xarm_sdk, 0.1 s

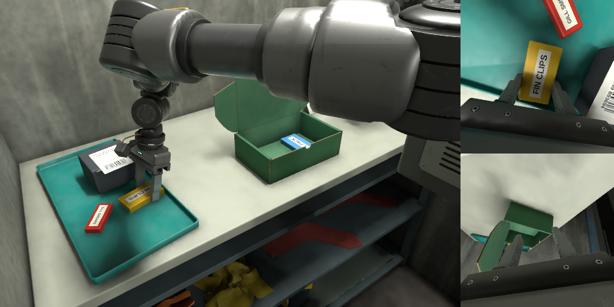R 543 -205 156, -10 61 -79, -82 -50 -28, 55. L 584 440 20, -7 25 -97, 96 27 0, 54. Base. Camera -79 560 523, 74 -40 -54, -50 -86 -4
right.set_servo_cartesian([542.6, -204.7, 156.3, -160.5, 33.4, -47.7])
right.set_gripper_position(425)
left.set_servo_cartesian([584.1, 439.8, 20.0, 180.0, -15.0, 105.4])
left.set_gripper_position(421)
base.move(0.0, 0.0, 0.0)

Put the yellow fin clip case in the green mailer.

right.set_servo_cartesian([542.6, -204.9, 156.3, -160.5, 33.4, -47.7])
left.set_servo_cartesian([584.3, 439.8, 33.8, 180.0, -15.0, 105.4])
left.set_gripper_position(397)
